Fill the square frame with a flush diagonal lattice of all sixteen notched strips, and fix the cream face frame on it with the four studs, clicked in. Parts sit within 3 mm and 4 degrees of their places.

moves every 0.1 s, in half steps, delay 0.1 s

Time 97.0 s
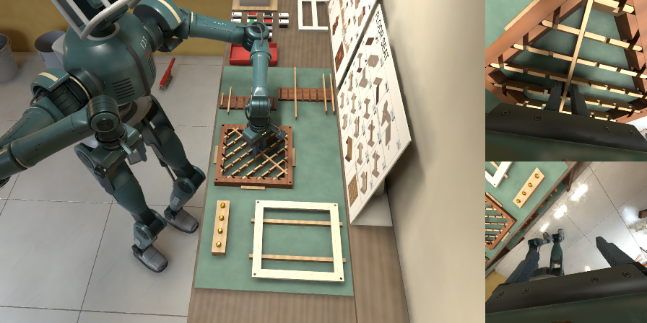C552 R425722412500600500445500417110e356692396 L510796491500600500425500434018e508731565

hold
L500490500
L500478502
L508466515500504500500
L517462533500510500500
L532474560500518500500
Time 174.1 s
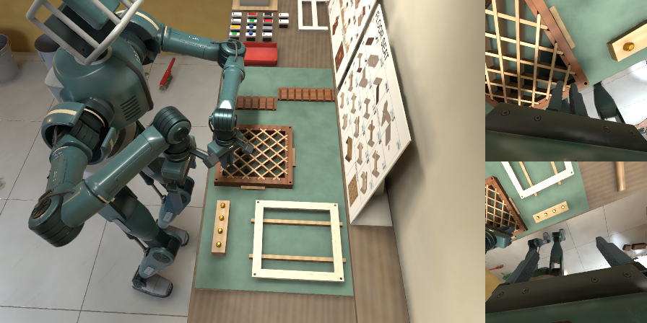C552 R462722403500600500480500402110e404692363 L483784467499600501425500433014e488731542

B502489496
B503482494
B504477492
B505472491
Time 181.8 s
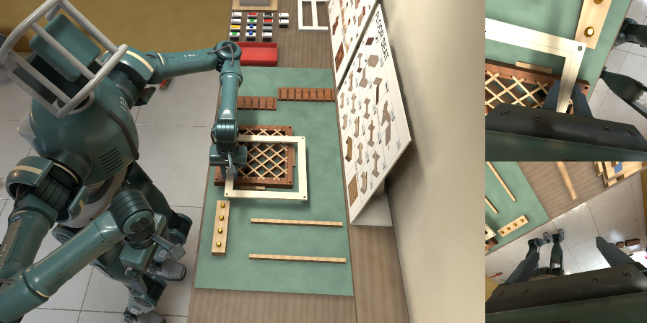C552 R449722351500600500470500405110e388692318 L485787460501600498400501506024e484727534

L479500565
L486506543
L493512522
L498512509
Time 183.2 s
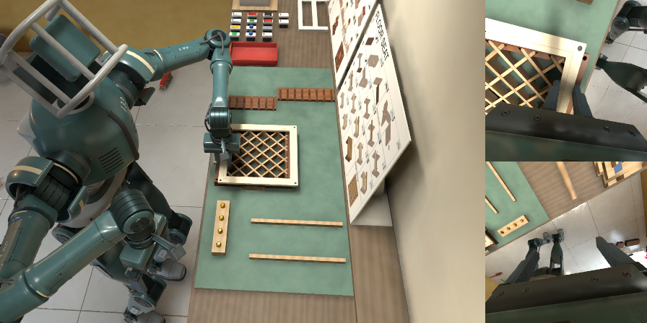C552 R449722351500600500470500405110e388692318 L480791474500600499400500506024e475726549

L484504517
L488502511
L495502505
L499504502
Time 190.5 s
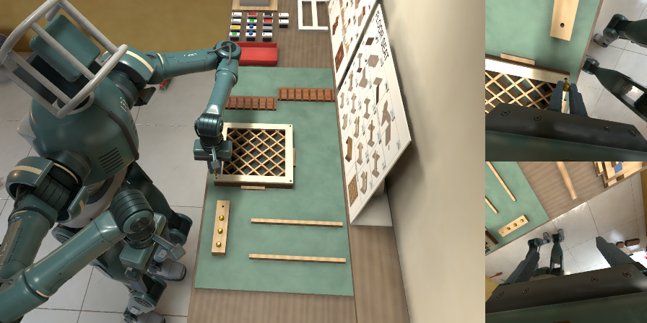C552 R449722352500600500470500405110e388692318 L474782460500600500400500506013e484727534

L502506500
hold
hold
hold
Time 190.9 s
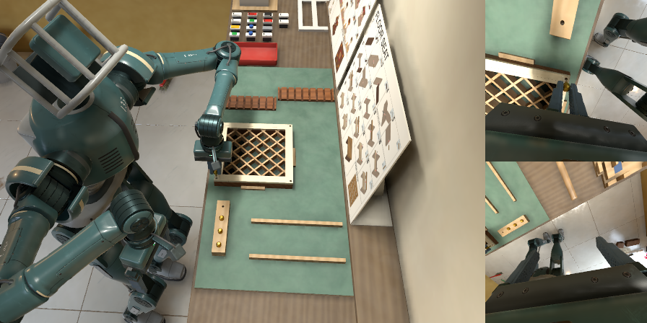C552 R449722351500600500470500405110e388692318 L474783460500600500400500506013e484728534

hold
L500502500
L500508498
L500512498
L501510498
L502508500
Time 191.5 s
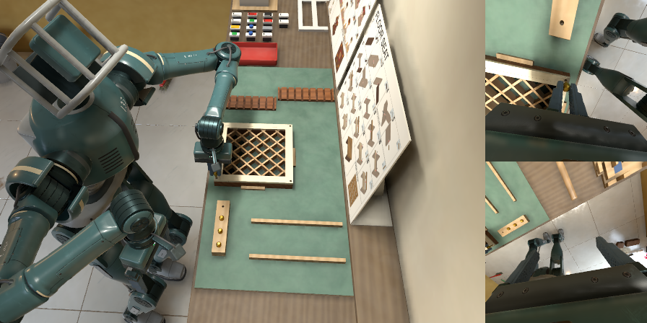C552 R449722351500600500470500405110e388692318 L474785460500600500400500506013e484728534

L500510500
L500510500
L500510500
L500508500
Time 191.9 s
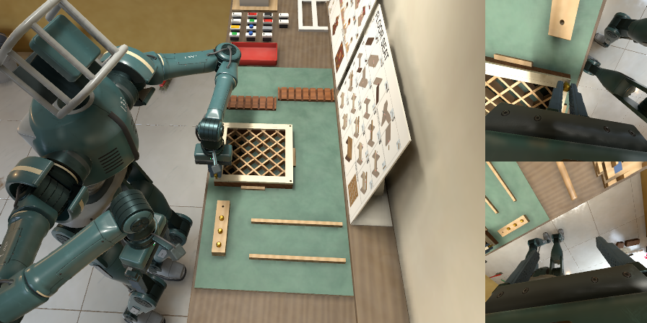C552 R449722351500600500470500405110e388692318 L474787460500600500400500506013e484729534

L500508500
L500510500
L500510500
hold
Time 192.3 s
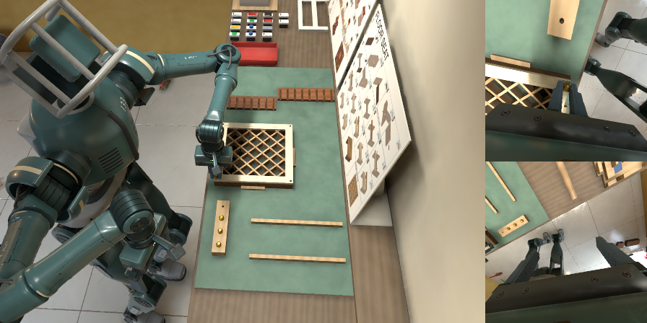C552 R449722351500600500470500405110e388692318 L474789460500600500400500506013e483730534

hold
L500502500
L500504500
L500508500
L500510500
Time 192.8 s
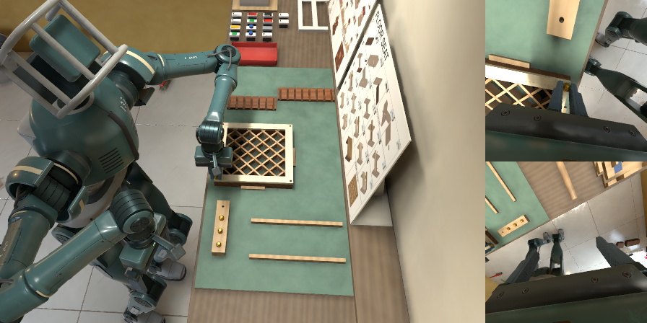C552 R449722351500600500470500405110e388692318 L474790460500600500400500506013e483731534

L500512500
L500516502
L500518502
hold
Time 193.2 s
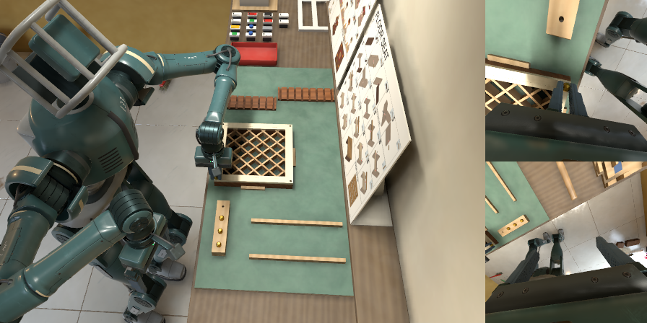C552 R449721352500600500470500405110e388692318 L474790460500600500400500506013e483731534

hold
L500508500
L500500498
L501498498
L501496498
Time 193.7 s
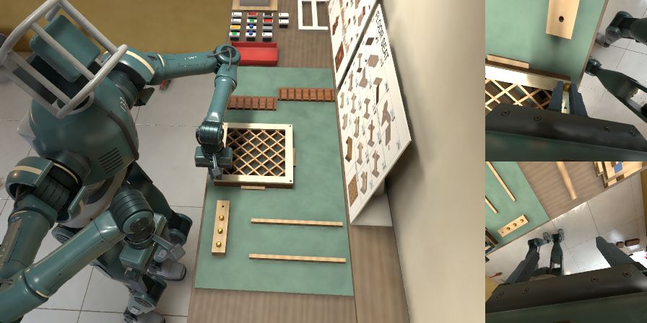C552 R449722351500600500470500405110e388692318 L474790460500600500400500506013e483731534

hold
hold
L500498498
L500500498500500500511
hold
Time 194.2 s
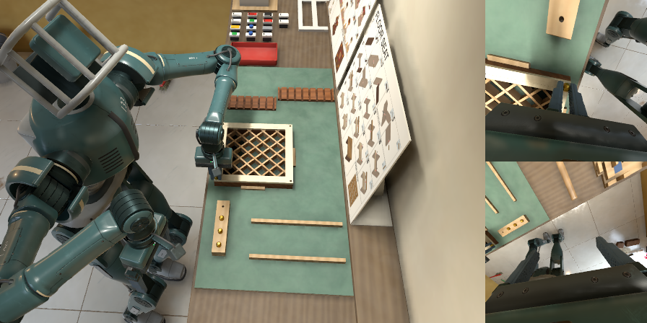C552 R449721352500600500470500405110e388692318 L474790460500600500400500506014e483731534

hold
hold
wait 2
L500492500500500500504
L501482496e506484499
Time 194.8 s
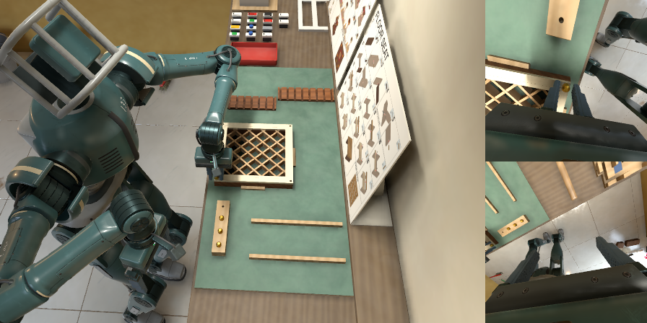C552 R449722351500600500470500405110e388692318 L474790459500600500400500506025e483731534

L504478476
L506480451
L511490423
L513498406
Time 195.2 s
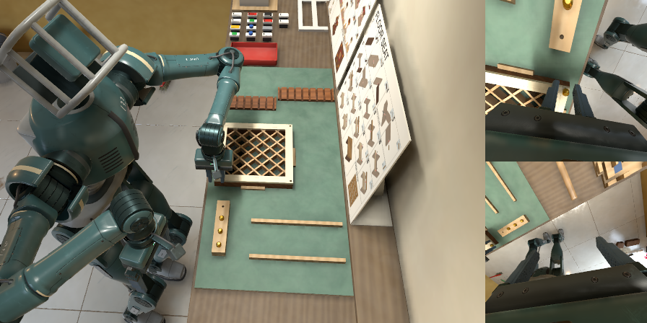C552 R449722351500600500470500405110e388692318 L475786452500600500400500506028e486729528

L514504400
L513504404
L512504418
L510502435
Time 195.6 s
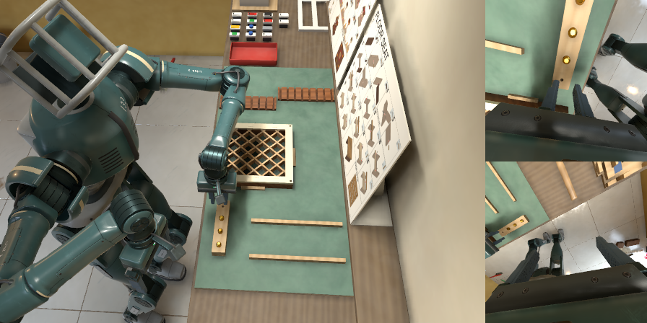C552 R449722351500600500470500405110e388692318 L478787432500600501400500506028e490731507

L507502453
L503502470498498500500
L502504485
L501506496
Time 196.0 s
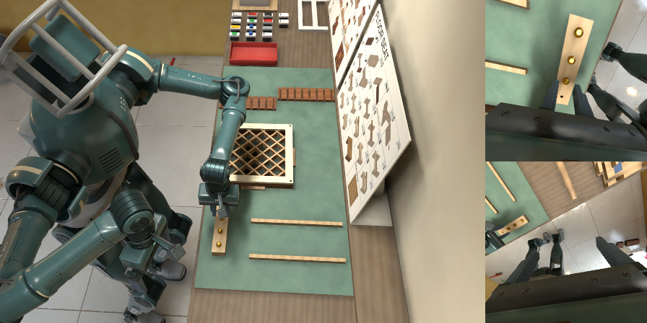C552 R449722351500600500470500405110e388692318 L480787423500600500400500506028e490731497

hold
L500504502
hold
hold
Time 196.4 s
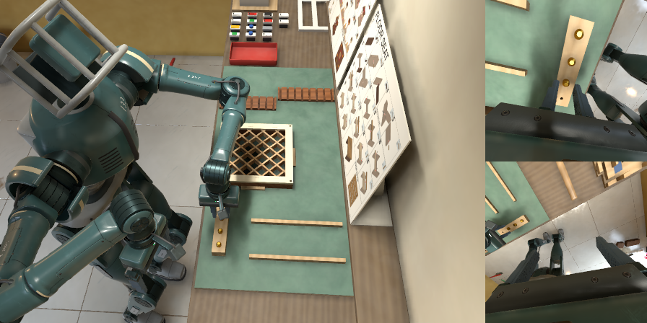C552 R449722351500600500470500405110e388692318 L480788423500600500400500506028e490732497

hold
L500510500
L500518502500502498500
L500522502
L500520500
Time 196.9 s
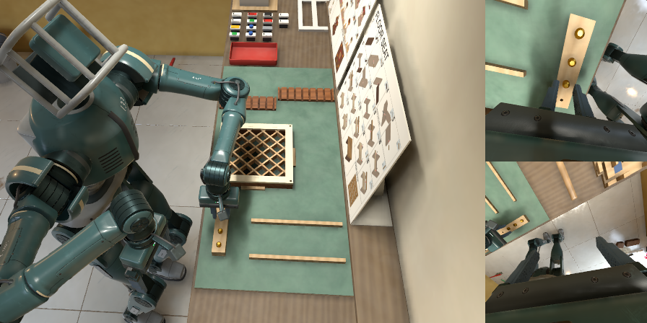C552 R449722351500600500470500405110e388692318 L480790423500600500400500506028e490733497

L500512500
hold
hold
L500500500500500500472
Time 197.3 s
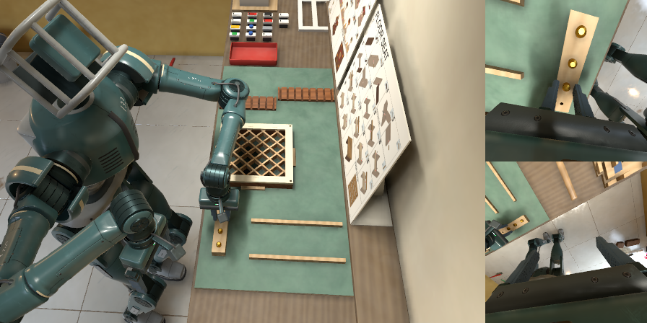C552 R449722351500600500470500405110e388692318 L480793423501600500400501506028e490734497

hold
hold
hold
hold
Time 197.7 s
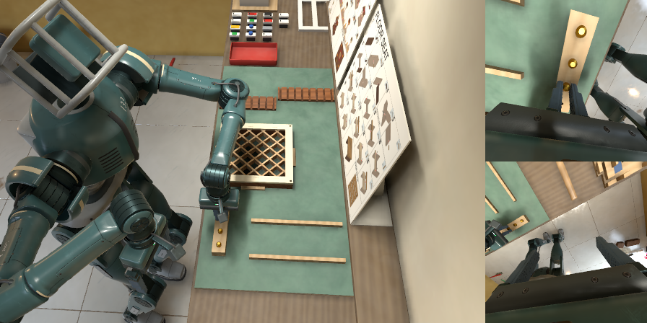C552 R449722351500600500470500405110e388692318 L480793423501600500400501506014e490734497

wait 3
L500490500
L500476500
L502456501
L510442506
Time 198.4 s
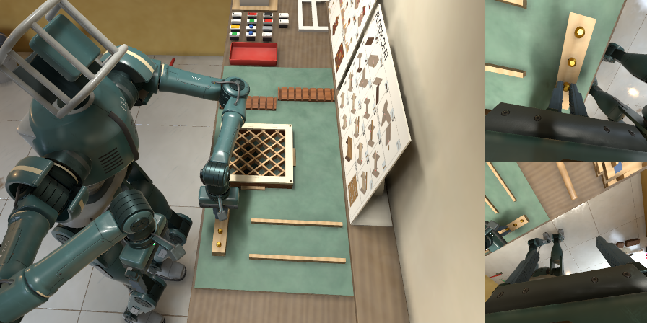C552 R449722351500600500470500405110e388692318 L480790423500600500400500506013e490733497

L539452523
L569476542
L586492553
L590498554
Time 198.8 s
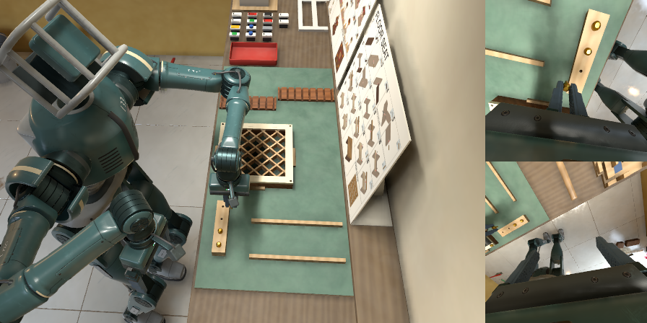C552 R449722351500600500470500405110e388692318 L490781429500600500400500506013e491728503

L590500554
L587500552
L587500552
L587500552
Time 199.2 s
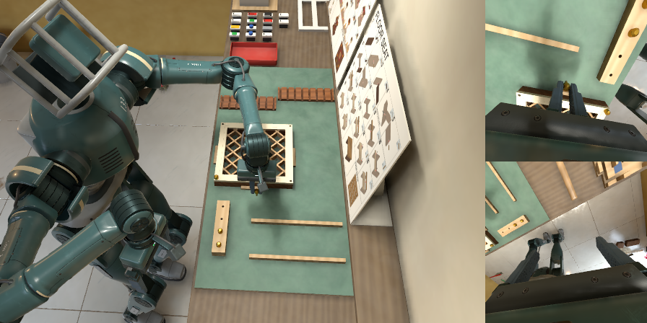C552 R449722351500600500470500405110e388692318 L507781439500600500400500506013e491726513

L586500553
L583500551
L570500542
L556500533
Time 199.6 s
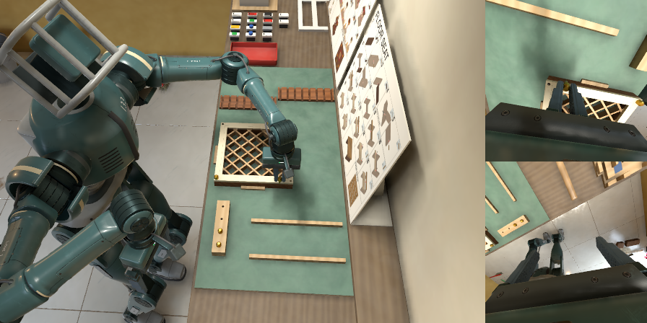C552 R449722351500600500470500405110e388692318 L527781452500600500400500506013e490725517

L536504522500500500500
L522510513
L510510506
L502508501
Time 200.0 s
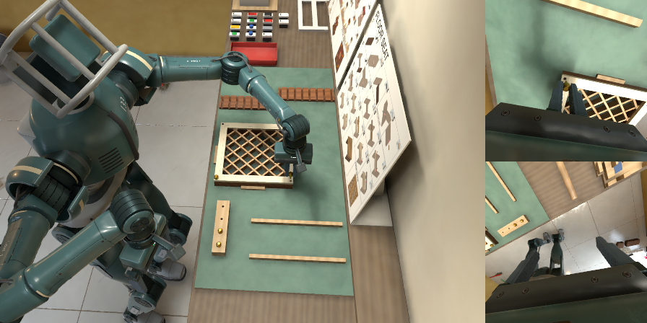C552 R449722351500600500470500405110e388692318 L535782456500600500400500506013e490725517

hold
L500504498
hold
hold
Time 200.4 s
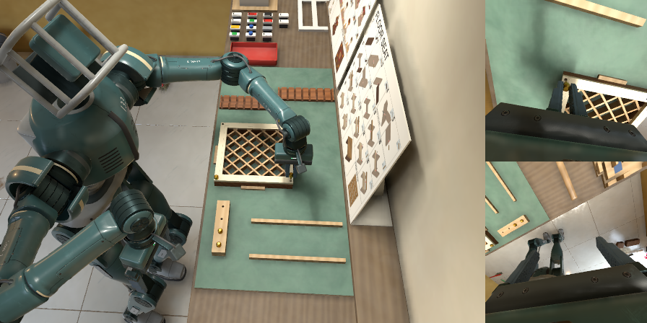C552 R449722351500600500470500405110e388692318 L535783456501600500400501506013e490725517

hold
L500502500
L500506500
L502510500
L502512500
L500510500
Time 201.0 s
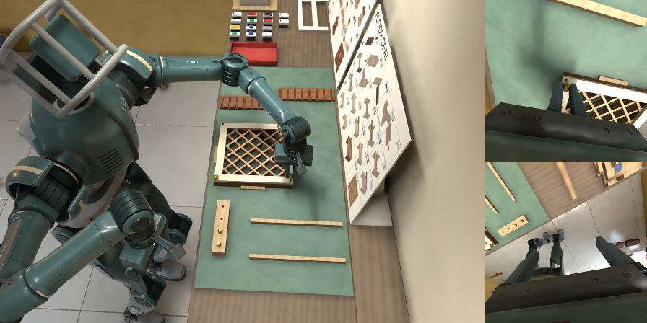C552 R449722351500600500470500405110e388692318 L535784456500600500400501506013e490726516

L500510500
L500508500
L500508498
L500508498
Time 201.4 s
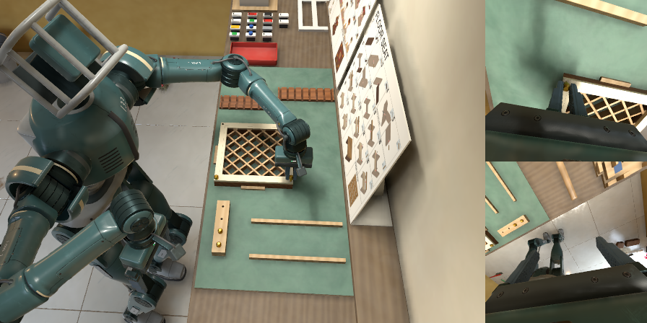C552 R449722351500600500470500405110e388692318 L535787456500600500400500506013e490727516

L500510500
L500512500
L500510500
hold
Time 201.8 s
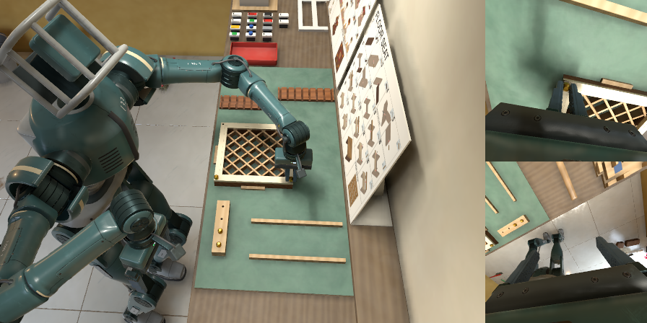C552 R449722351500600500470500405110e388692318 L535789456501600500400501506013e490727516

hold
hold
L500506500
L500512502
L500514500
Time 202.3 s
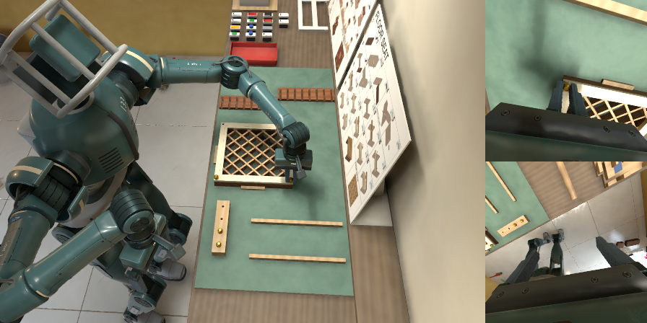C552 R449722351500600500470500405110e388692318 L535790456500600500400500506014e490728516

L499516502
L499522502
L499526504
L499528504
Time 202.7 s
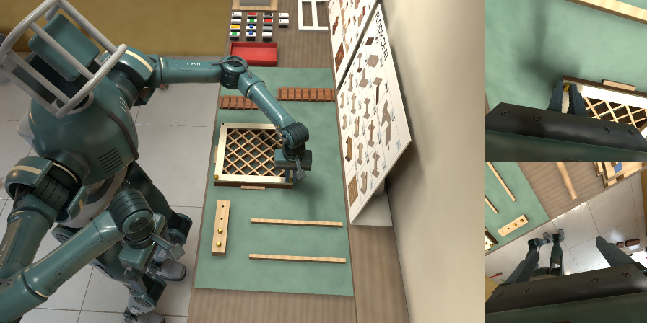C552 R449721351500600500470500405110e388692318 L535790456501600499400501506013e490728516

hold
hold
hold
L499512502
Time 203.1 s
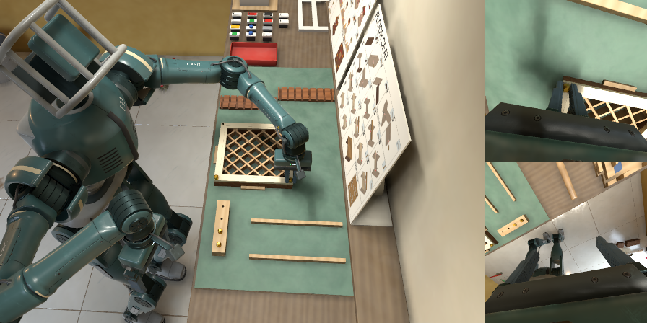C552 R449722351500600500470500405110e388692318 L535791456501600499400501506014e490729516

L500502500502500501510
L500500500502500501505
hold
hold
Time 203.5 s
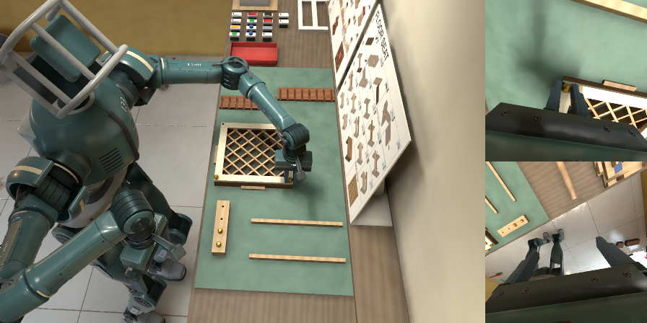C552 R449722351500600500470500405110e388692318 L535791456500600500400500506019e490728516

L500496500
L502488500
L502478500
L500480500
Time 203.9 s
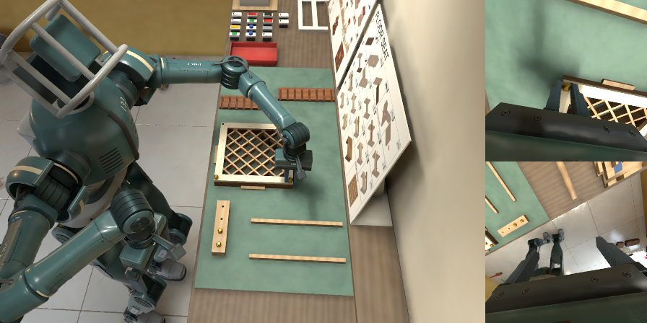C552 R449721351500600500470500405110e388692318 L535789456501600500400501506019e490728516

L498488500
hold
L500498500
L500500500500500500482
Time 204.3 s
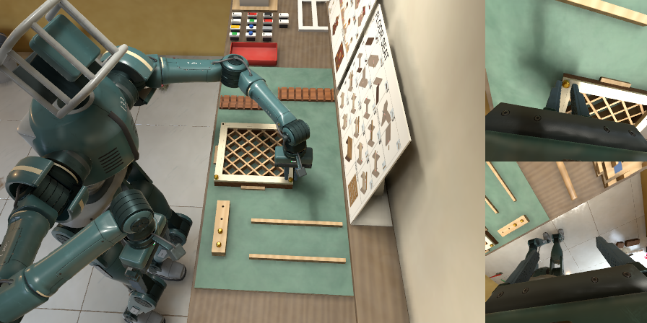C552 R449721351500600500470500405110e388692318 L535787456501600500400501506019e490727516

hold
hold
hold
L500502500
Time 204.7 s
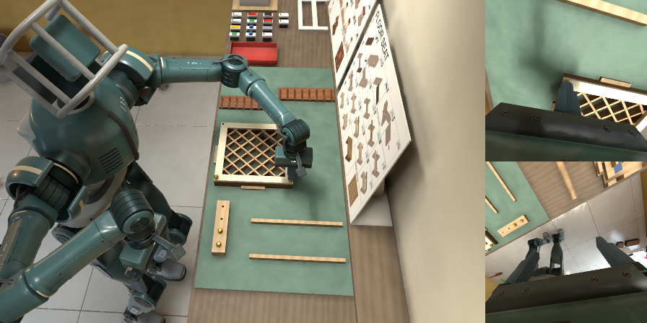C552 R449722351500600500470500405110e388692318 L535787456501600500400501506000e490727516

L500510500
L500518502
L499520502
L499526504
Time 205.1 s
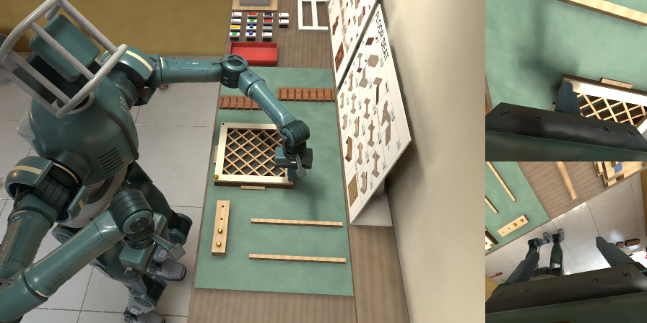C552 R449721351500600500470500405110e388692318 L535787456501600500400501506000e490727516

L499532504
L498538507
L498540507
hold
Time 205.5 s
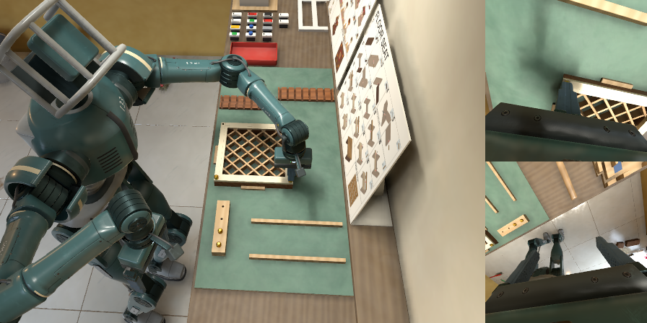C552 R449721351500600500470500405110e388692318 L535788456502600499400502506000e490727516

hold
L499518502
L500502500
L500498500
L500496500500500500524
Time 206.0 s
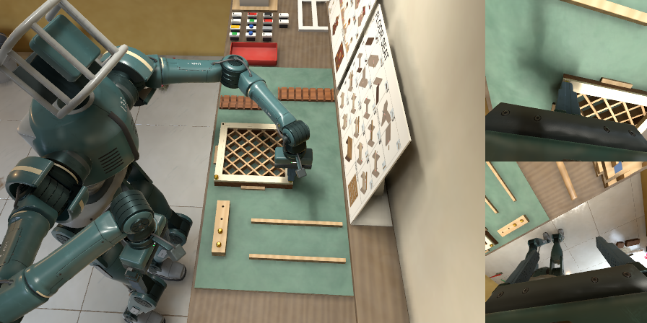C552 R449722351500600500470500405110e388692318 L535788456500600500400500506000e490727516

hold
hold
hold
hold
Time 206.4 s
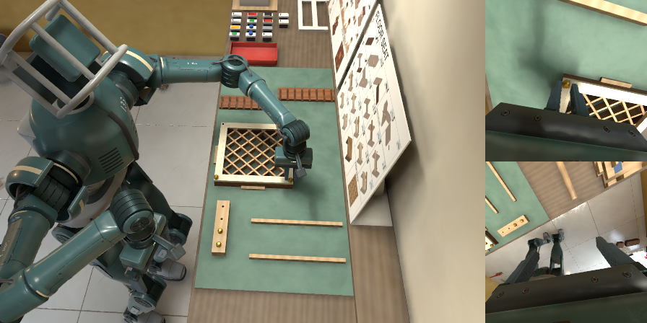C552 R449721351500600500470500405110e388692318 L535787456501600500400501506022e490727516

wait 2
L500506500
L500514498
L500516498
L500512500
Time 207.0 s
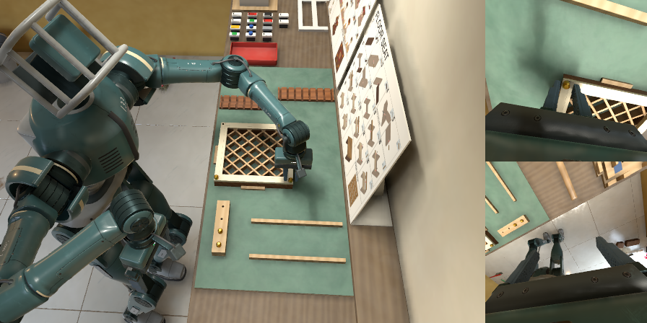C552 R449721351500600500470500405110e388692318 L535788456501600500400501506024e490727516

hold
hold
L500500500500500500476
hold
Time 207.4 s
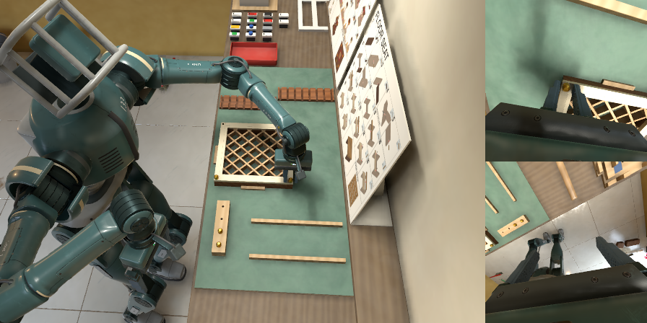C552 R449721351500600500470500405110e388692318 L535790456501600500400501506024e490728516

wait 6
L500498500
L500496500
L500494500
hold
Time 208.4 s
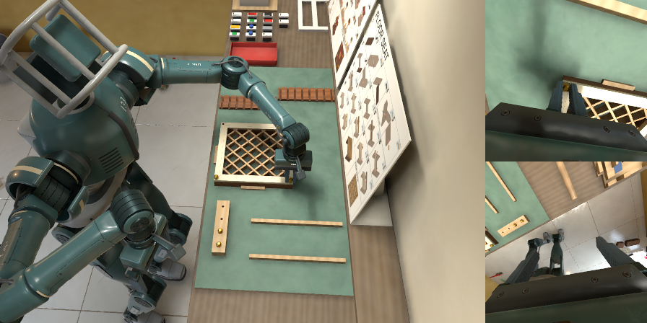C552 R449722351500600500470500405110e388692318 L535790456500600500400500506014e490728516

hold
hold
L502500500
L500502500500500500511
L500502500
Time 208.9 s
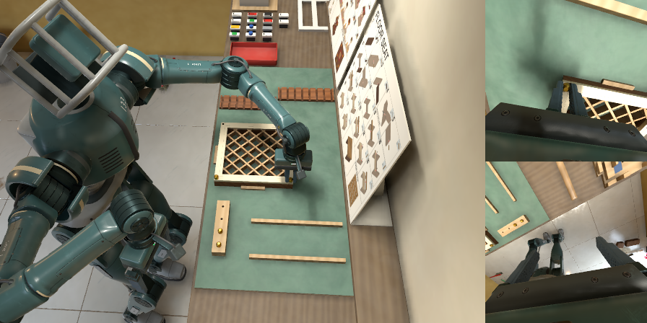C552 R449721351500600500470500405110e388692318 L535790456500600500400500506014e490728516

hold
hold
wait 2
L500500500500500500504
L500490500
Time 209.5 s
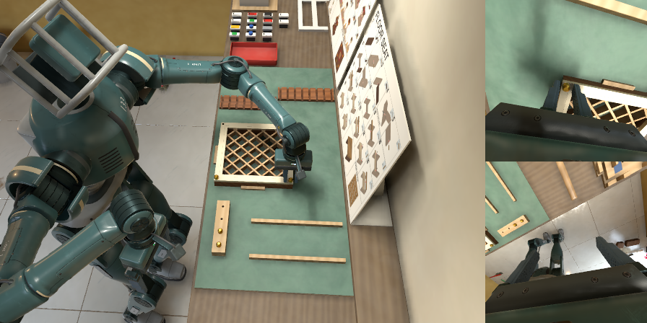C552 R449722351500600500470500405110e388692318 L535790456501600500400501506025e490728516

L497482497
L480480485
L459486467
L438492452
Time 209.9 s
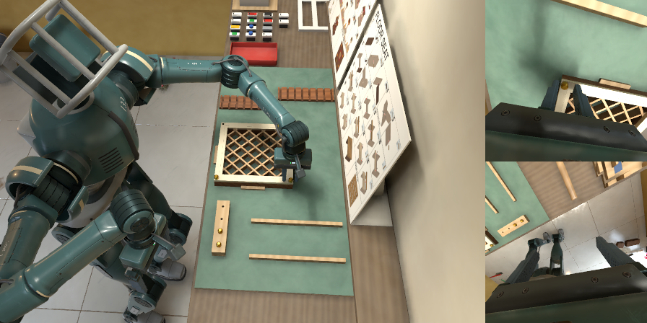C552 R449722351500600500470500405110e388692318 L533787455501600500400501506029e490727516

L425498441
L418502436
L418502436
L418502436
